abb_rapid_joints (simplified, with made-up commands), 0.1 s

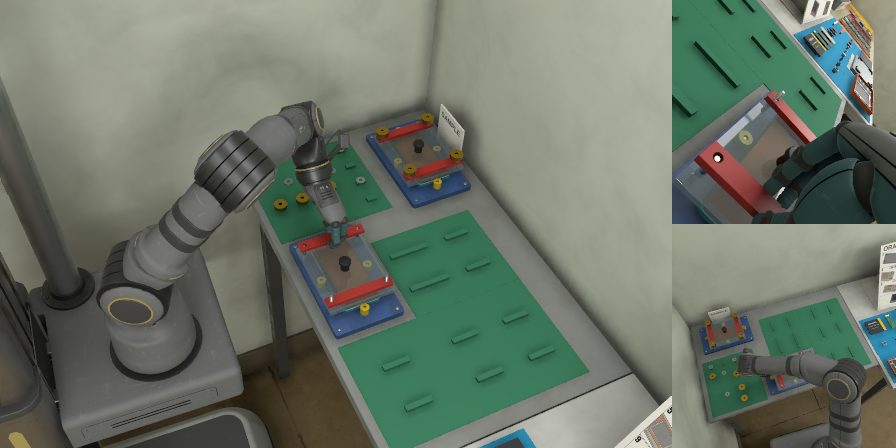R joints 22 35 63 112 -57 87 151, 402 91 864, 0 2 -100, 7 -100 -2, 13, tips 12 23 105, 19 49 106, 4 49 105. Torso joints 475. Base. Camera 89 -765 1923, 23 62 -75, 94 -35 0
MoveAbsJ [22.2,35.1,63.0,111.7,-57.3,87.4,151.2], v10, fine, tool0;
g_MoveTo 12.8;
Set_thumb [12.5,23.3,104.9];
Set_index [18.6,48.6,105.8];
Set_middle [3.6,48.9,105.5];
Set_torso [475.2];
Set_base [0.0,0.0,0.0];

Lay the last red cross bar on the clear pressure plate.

MoveAbsJ [21.8,35.6,62.4,112.1,-57.8,86.9,151.8], v30, fine, tool0;
g_MoveTo 0.0;
Set_thumb [14.4,40.9,99.6];
Set_index [17.4,38.0,101.8];
Set_middle [3.3,43.2,103.4];
